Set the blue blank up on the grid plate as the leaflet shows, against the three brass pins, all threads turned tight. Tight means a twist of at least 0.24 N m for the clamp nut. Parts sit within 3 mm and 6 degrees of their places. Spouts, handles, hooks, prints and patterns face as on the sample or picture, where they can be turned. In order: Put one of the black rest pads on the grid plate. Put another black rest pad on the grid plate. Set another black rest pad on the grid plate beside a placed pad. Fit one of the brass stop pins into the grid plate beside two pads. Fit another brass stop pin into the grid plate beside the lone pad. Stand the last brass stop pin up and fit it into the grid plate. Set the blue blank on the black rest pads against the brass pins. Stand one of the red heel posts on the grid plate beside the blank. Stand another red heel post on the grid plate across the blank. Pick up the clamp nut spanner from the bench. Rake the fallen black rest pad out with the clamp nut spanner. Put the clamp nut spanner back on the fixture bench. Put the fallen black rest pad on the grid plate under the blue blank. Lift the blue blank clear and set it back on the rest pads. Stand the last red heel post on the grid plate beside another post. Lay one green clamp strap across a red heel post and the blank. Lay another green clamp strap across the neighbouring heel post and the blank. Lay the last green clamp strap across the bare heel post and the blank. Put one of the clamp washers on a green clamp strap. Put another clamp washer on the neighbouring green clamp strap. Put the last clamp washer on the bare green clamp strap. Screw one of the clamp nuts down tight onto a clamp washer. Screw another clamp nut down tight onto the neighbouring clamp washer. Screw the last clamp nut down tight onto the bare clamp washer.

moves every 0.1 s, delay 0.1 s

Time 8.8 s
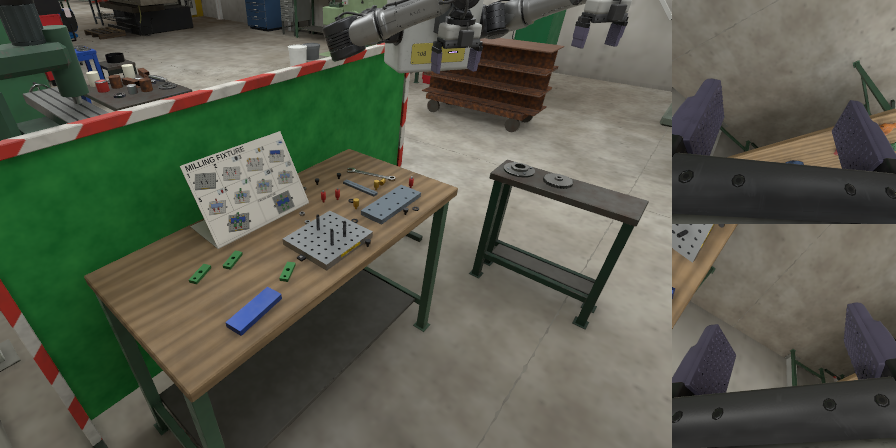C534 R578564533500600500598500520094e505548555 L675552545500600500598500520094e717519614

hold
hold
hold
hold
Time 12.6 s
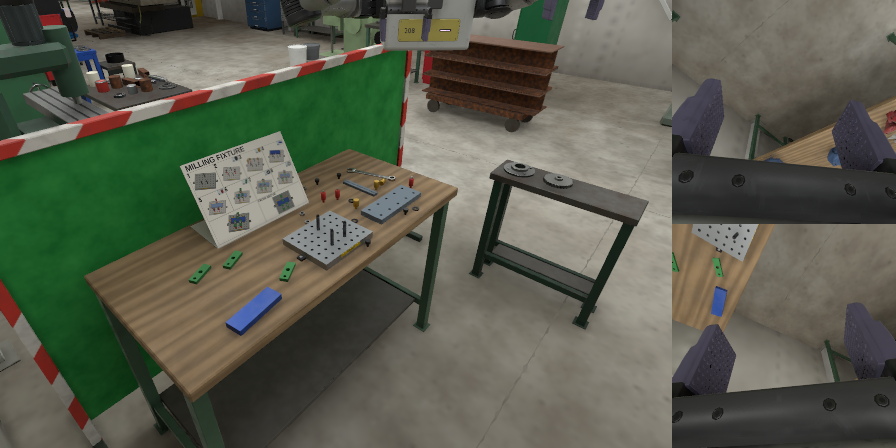C534 R538546529500600500600500497094e471529568 L635534519500600500600500497094e691501574

B504496452
B505496446
B506496441
B507496435
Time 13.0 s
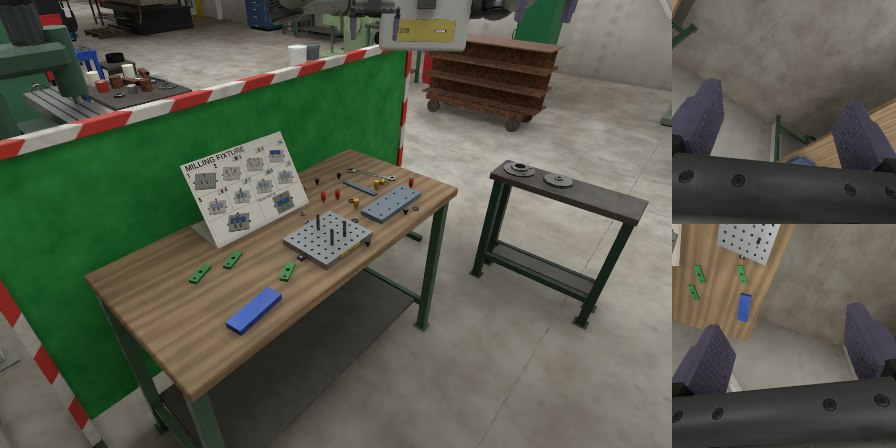C534 R518546534500600500598500482094e457529585 L613534510500600500598500482094e675501555

B508495430
B509495426
B510496423
B510496420
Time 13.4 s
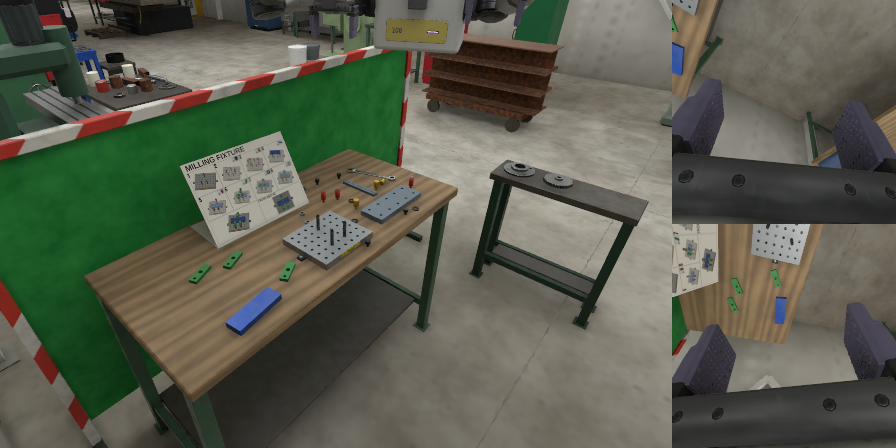C534 R491546547500600500592500461094e442529610 L578534503500600500592500462094e648501533

B511496418
B511497417
B512498417
B512499417
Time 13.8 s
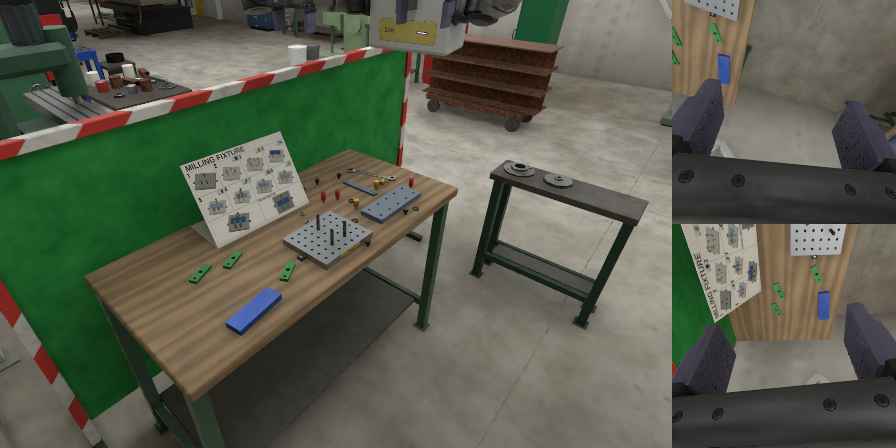C534 R465546567500600500580500440094e433529640 L538534503500600500580500440094e613501514

B511499418
B511500420
B511501423
B510501426
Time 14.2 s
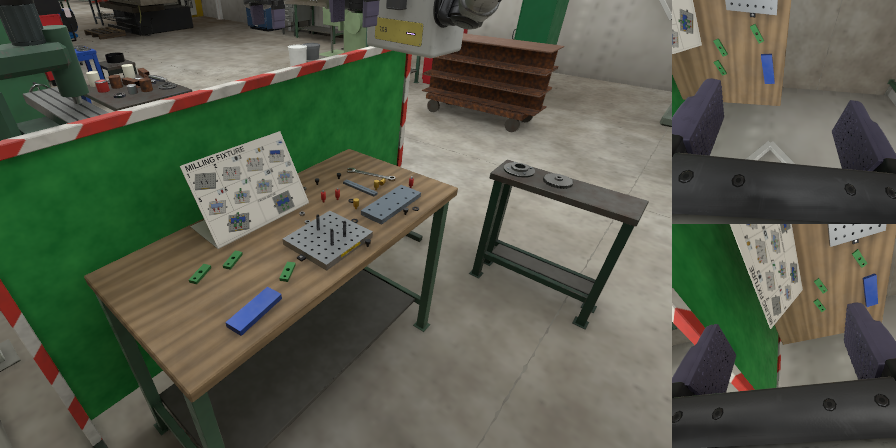C534 R445546592500600500563500422094e432529670 L501534512500600500563500422094e577501505

B509501430
B508502435
B507502441
B506502447
